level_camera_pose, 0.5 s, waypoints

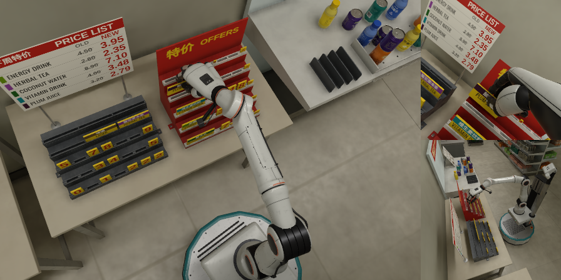R 16 1099 629, -24 92 31, -56 -39 73, 0, tips 26 76 170, 30 96 182, 5 91 183, -13 47 95, -28 47 89. Base. Camera 1353, 9 93 36, 100 -9 0
R504775407476592531444461573000t500500500i500500500m500500500r500500500l500500500 B500500500

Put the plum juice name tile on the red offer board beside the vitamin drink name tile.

R507780408476592531443461573000t498509496i500492498m500493498r499500500l501500500
